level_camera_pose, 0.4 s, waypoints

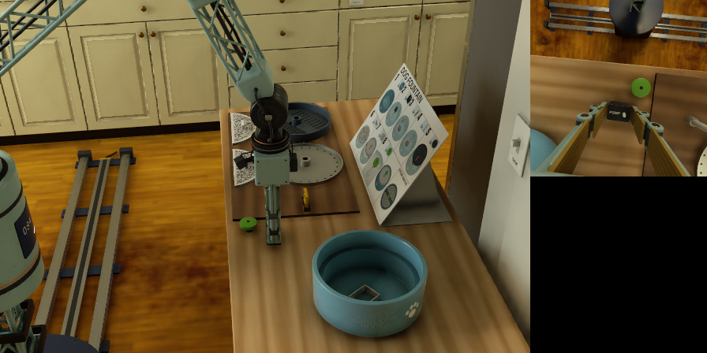R -14 1037 1341, 0 100 0, -4 0 100, 59. Base. Camera 1079, -2 55 83, 100 3 0
R496759585500600500496500600059 B500500500

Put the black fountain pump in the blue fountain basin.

R496759585500600500496500600039
